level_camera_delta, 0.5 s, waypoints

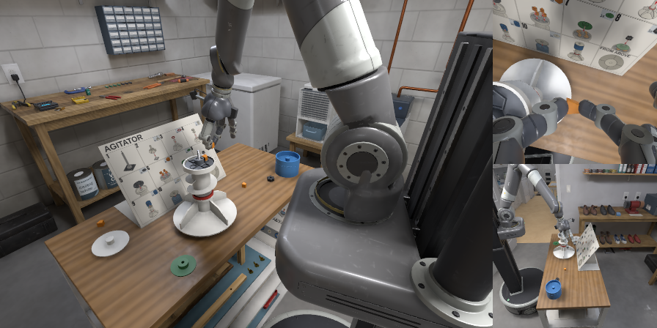R -122 356 792, -24 96 15, 44 -3 90, 11, tips 0 -20 175, 30 98 175, 0 14 178, -30 99 175. Base. Camera 605, -1 49 87, 100 1 0

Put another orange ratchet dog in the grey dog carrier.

R464451426499528499489t500509497i500498501m500485493r500497501 B500500500
